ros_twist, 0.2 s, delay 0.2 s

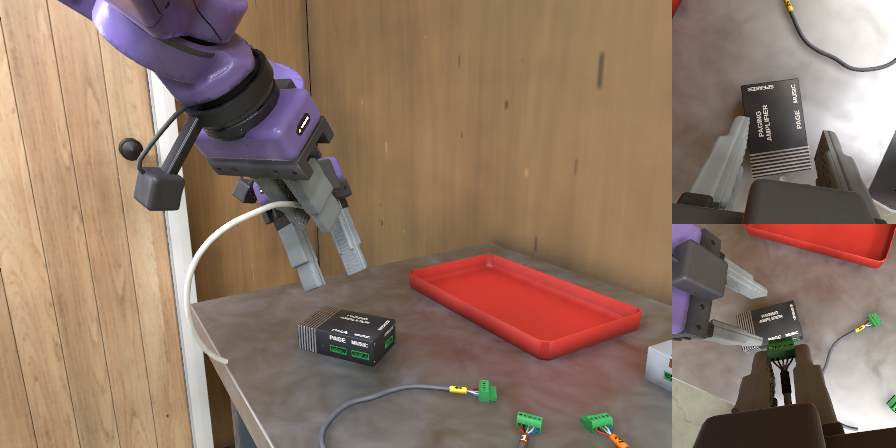R 490 46 182, 54 34 -77, 54 -84 1, 19. L 539 123 94, 18 -43 -89, -94 -34 -2, 54. Camera 331 -390 290, 37 89 -25, 92 -39 -4

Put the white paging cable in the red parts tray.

right_twist: {linear: {x: 0.004, y: -0.006, z: 0.000}, angular: {x: 0.02, y: -0.02, z: 0.31}}
right_gripper: {position: 0.000}
left_twist: {linear: {x: 0.009, y: -0.017, z: 0.071}, angular: {x: 0.09, y: 0.00, z: -0.67}}
left_gripper: {position: 0.036}
